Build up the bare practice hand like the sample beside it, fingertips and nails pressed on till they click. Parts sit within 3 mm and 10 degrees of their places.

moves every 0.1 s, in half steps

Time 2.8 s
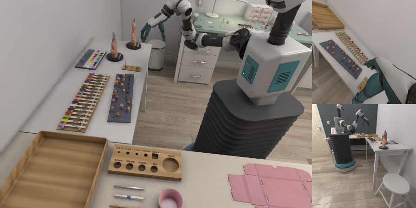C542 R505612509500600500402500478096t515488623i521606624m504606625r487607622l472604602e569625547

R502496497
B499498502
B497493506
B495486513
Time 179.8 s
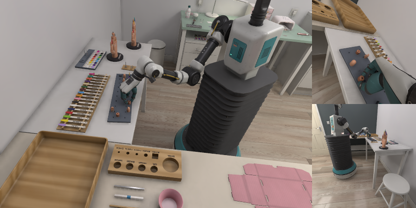C542 R475677451500600500415500447007t515530625i515561626m506544574r490540566l479539560e563658494

Rt500504500i501493500
Rt500503499i500496499
R503494500t501508497i501492497m500500498r500501498l500500498
R503482500t501512496i502488495m500500497r500500497l501500497
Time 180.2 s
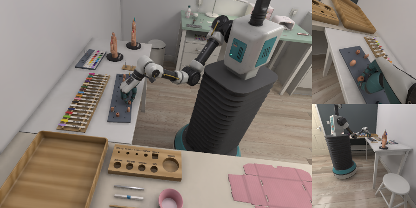C542 R475677451500600500415500447005t515531624i516558626m506544573r490540565l478539559e563658494

R502464501t501513496r500500497
R496452518500504500500t501513496i502488496m500500497r500500497l501501497
R491446538500506500500m500500497r500500497
R485442562500508500500t501507498i501494498m500500497r500500497l500500498
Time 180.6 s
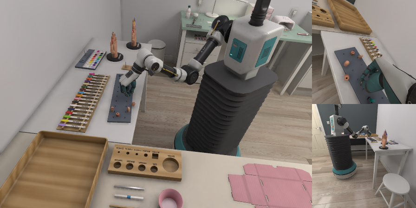C542 R474669455500600500414500449000t516539622i517550623m506544570r490540562l479540555e560656494

R480440578500510500500t500502500i500498499m500500497r500500497l500500498
R477442588500512500500t499498502i499502502m500500505r500500505l500499505
R485462559t499499502
Rt500501501i500500501
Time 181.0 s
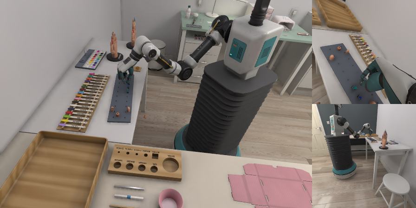C542 R469659471500600499411500455000t515537624i516553625m506544573r490540565l479539559e552655504

R504496498t500504500i500498500m500500502
Rt500505500
hold
Rt500501499i500497499
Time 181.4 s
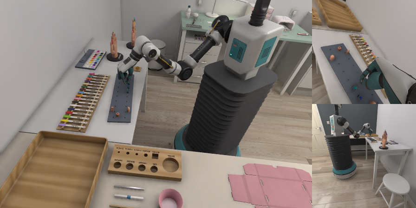C542 R469659470500600500411500455000t515540625i516553626m506544574r490540566l479539560e552655504

Rt500499499i500500499
Rt500493500i499507500
Rt500488500i498514500
Rt500488500i498514500
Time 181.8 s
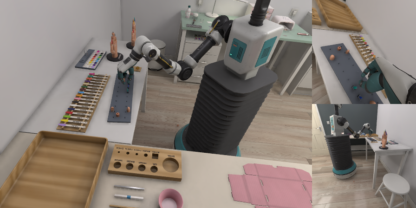C542 R469659470500600500411500455006t515531624i515561625m506544574r490540566l479539560e552655504

Ri499509500
hold
Ri500502500
hold
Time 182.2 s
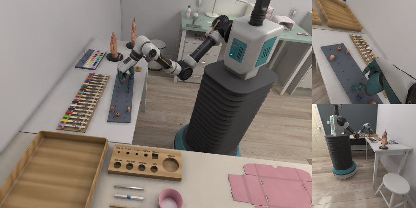C542 R469659470500600500411500455014t515526624i515567625m506544574r490540566l479539560e552655504

R503488500
R503476500
R503468500
R503472500
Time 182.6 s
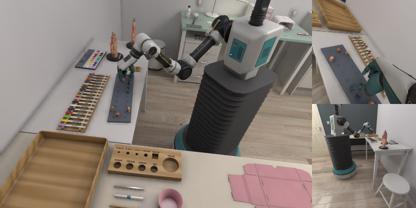C542 R469655470500600500411500455015t515526624i515567625m506544574r490540566l479539560e551654503

R503480500
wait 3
R503496500
hold
hold
R503488500500494500500
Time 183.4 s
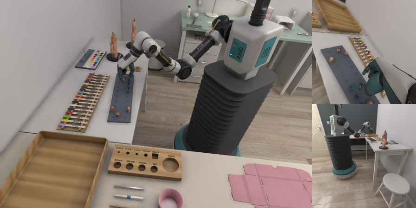C542 R469653470500600500411500455015t515526624i515567625m506544574r490540566l479539560e550653502

R504482498500488500500
R504488498500488500500
R504498498500492500500
R504504498500494500500
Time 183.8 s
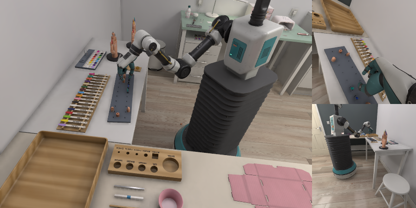C542 R470652470500600500414500449015t515526624i515567625m506544574r490540566l479539560e549652503

hold
hold
hold
R503498500
hold
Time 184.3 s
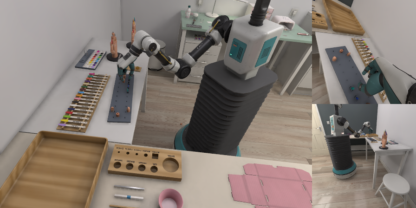C542 R470653470500600500415500447015t515526624i515567625m506544574r490540566l479539560e549652504

hold
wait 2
R506482499496496502500
R510466500492490504500
R514452501488482506500
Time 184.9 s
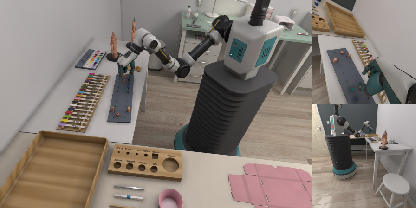C542 R471649470499600496417497444015t515526624i515567625m506544574r490540566l479539560e548652505

R520446500484474505500
R524446501482470504500
R524448501480470502500
R523450500479470501500
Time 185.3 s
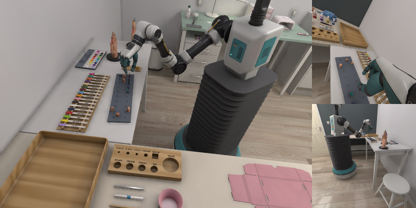C542 R475639470498599483431486429015t515526624i515567625m506544574r490540566l479539560e544651514

R524452498479468501500
R526452500477468500500
R526454500478470498500
R527452498478470498500
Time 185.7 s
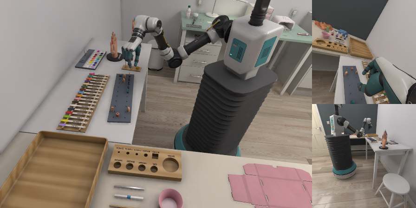C542 R480630469503595469448475418015t515526624i515567625m506544574r490540566l479539560e539649527

R528452497480470497500
R529456495481474495500
R529462495485478496500
R527472491490484497500
